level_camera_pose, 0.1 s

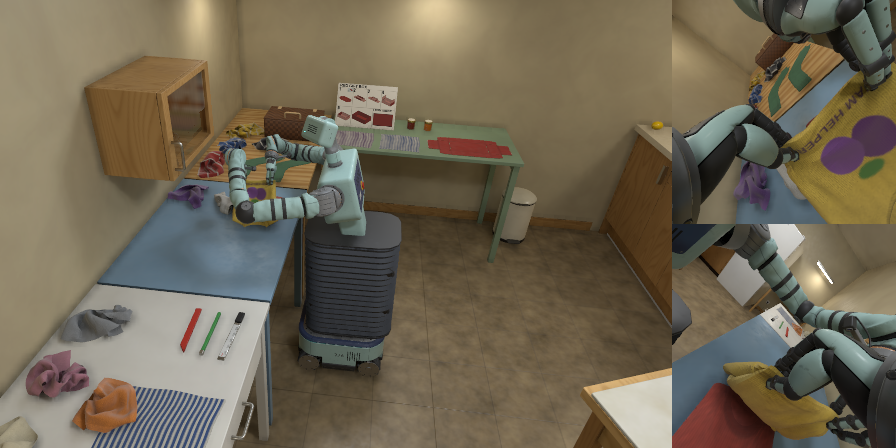R -254 1037 1968, -4 94 -33, -9 -33 -94, 3, tips 13 22 104, 18 37 104, 3 38 105. L -380 1037 1975, -1 100 8, 4 8 -100, 1, tips 12 -29 105, 18 -42 105, 3 -42 106. Base. Camera 1227, 3 54 84, 100 -5 0
R436759742496594467491467406003t500500500i500500500m500500500 L405759744499600508504508400001t500500500i500500500m500500500 B500500500

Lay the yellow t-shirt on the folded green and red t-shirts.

R437762746496594466491466406000t505537482i496478485m502487491 L405762748499600502504502400000t506460477i496526484m502515491
